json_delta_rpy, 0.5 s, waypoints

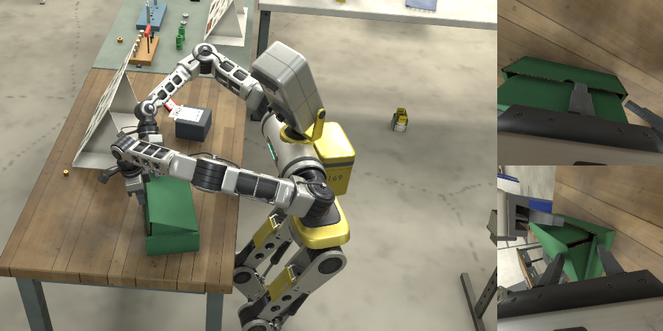R 458 -116 969, -1 72 -69, 35 -64 -68, 63. L 500 -21 957, -18 0 -98, -3 -100 1, 0. Base. Camera 547 1280 2199, -21 -73 -65, -97 22 7

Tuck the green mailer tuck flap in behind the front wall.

{"right": {"position": {"x": 1.2, "y": 0.2, "z": -2.2}, "rotation": {"roll": -0.5, "pitch": -0.2, "yaw": -0.5}}, "left": {"position": {"x": 5.8, "y": 6.9, "z": 29.9}, "rotation": {"roll": 0.0, "pitch": 0.1, "yaw": 0.0}}, "base": {"forward": 0.0, "left": 0.1, "turn_left": 0.0}}
